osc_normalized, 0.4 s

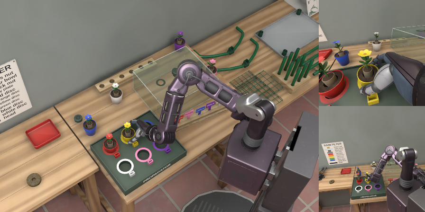R 523 15 57, 59 37 -72, 55 -83 2, 63, tips 13 1 105, 20 77 105, 5 76 105, -8 35 51, -18 34 45. Base. Camera 28 824 1511, 25 -55 -80, -89 -45 3

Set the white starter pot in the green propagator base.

[-0.078, -0.050, 0.109, 0.000, 0.000, 0.000, -0.56, 0.000, 0.008, 0.000, 0.000, 0.000, 0.000, 0.000, 0.000, 0.000, 0.000, -0.001, 0.015, 0.003, -0.003, 0.013, 0.000, 0.000, 0.000]
